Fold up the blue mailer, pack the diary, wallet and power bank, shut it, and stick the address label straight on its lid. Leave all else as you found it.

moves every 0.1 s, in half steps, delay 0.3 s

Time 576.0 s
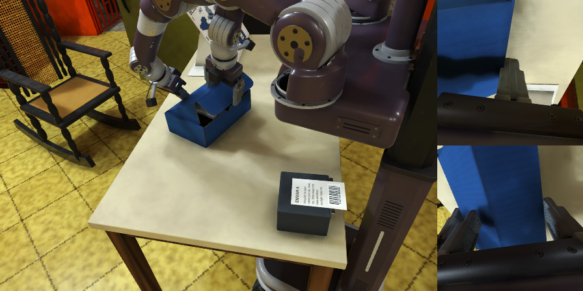C541 R490629453487593535571534438094e531515441 L460644475537584540424503565000e475546422

R478510521499500498500
R478520521493500492500
R478528521488502485496
R480530520483502478500
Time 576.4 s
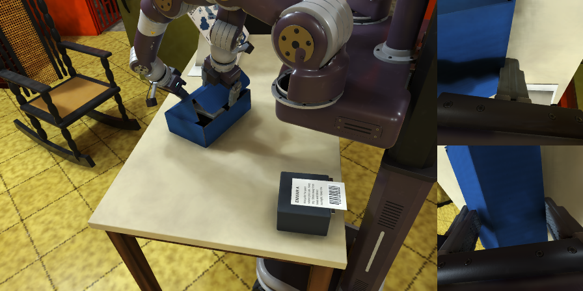C541 R486629456483591537570538440094e530517442 L460644475537584540424503565000e475546422

R485528516480502475490
R502520506485502482481
R515518494491500486490
R522512490494500489493
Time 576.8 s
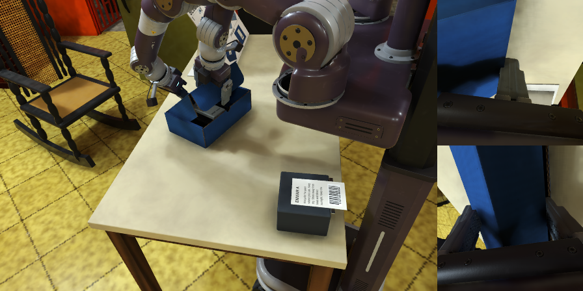C541 R481631460490595531572528437086e524518447 L460645475537584539424503565000e475546423

R523510487495500493490
R523512487496500495496
R523516487499500496525
R529518485498500494500
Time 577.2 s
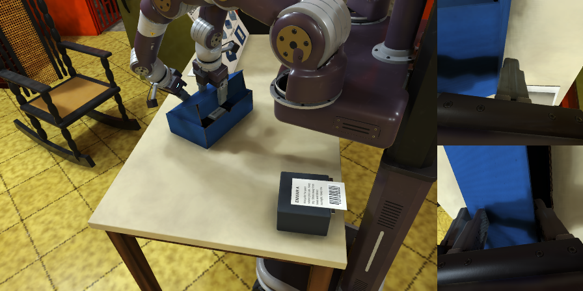C541 R483633458494596528573523436069e523519446 L460645475538584539424504565000e476546423

R530518482
R520516486496500495500
R516520492495500493500
R511522496495500493500
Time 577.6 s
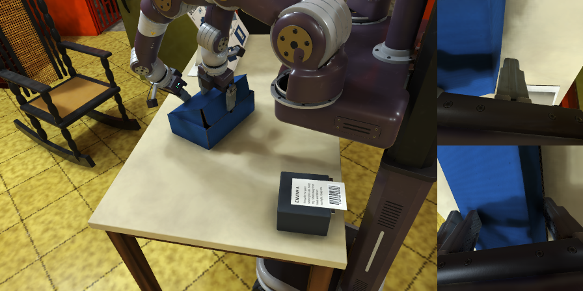C541 R487636455495596528573523436094e524520444 L460645475538584539424504565000e476546423

R510524498495500493500
R510530498496500495500
R508534499496500495500
R506536500499500496500
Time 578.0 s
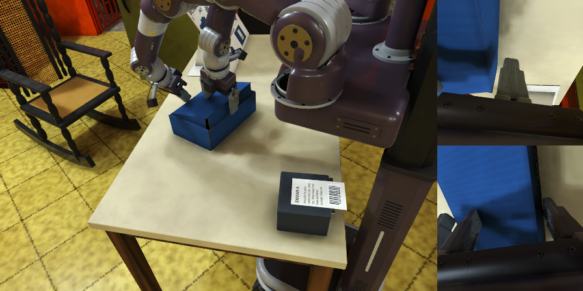C541 R488638454498597525574518435094e522521444 L461645475538584539424504565000e476546423

R505536502501500497500
R499500498500500500500
hold
hold
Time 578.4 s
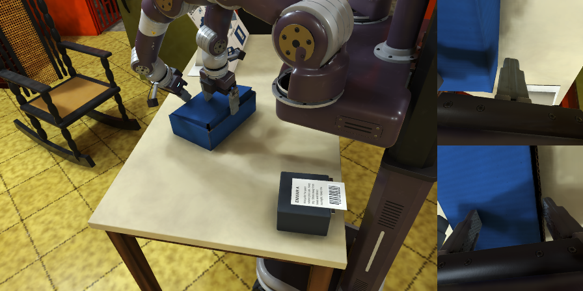C541 R489639453501598519575512435094e520522446 L461645475538584539424504565000e475546423

hold
hold
hold
R505490502503500501500 L491474505
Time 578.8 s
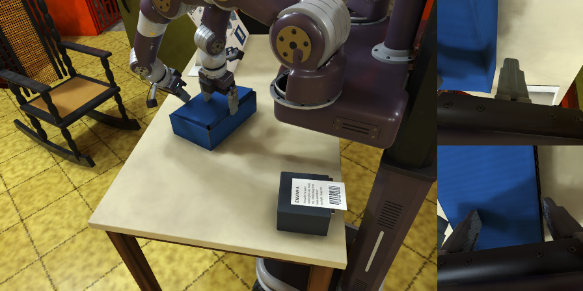C541 R488639453501598520575512435094e521521446 L460645475538584539424504565000e476546422

R510476505504500500500 L483446506
R524452512504500500500 L475422490
R537436518 L474416471
R528454513e524466508 L485442476e492456484
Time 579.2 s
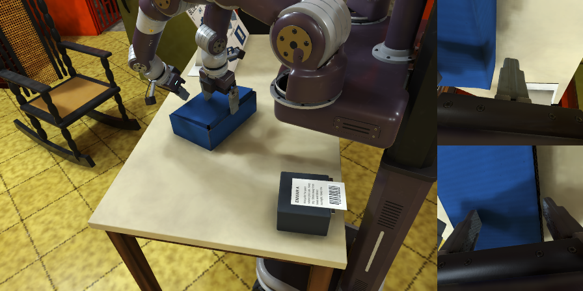C541 R489636454501598521575514435094e522520446 L458640476538584539424504565000e476542422

R512482504e510488503 L496478491
Re500500500
hold
hold
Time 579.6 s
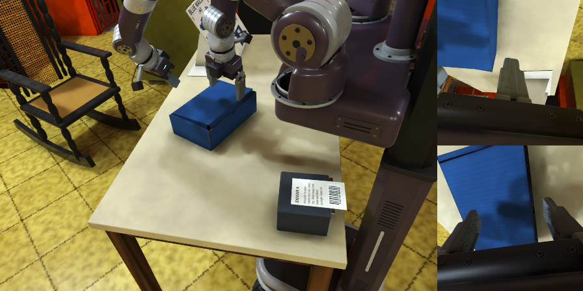C541 R494627456500597523575515436094e528511447 L454628471537584539424503565000e474533419

L504498499
hold
hold
hold
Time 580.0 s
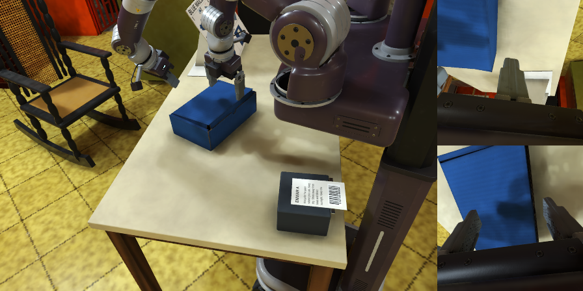C541 R494628456501597523575514435094e528511447 L454628472538584539424504565000e474533419

R500504496498500501476
R500512489496500500460
R496520484495498498460
R495522481493496498460
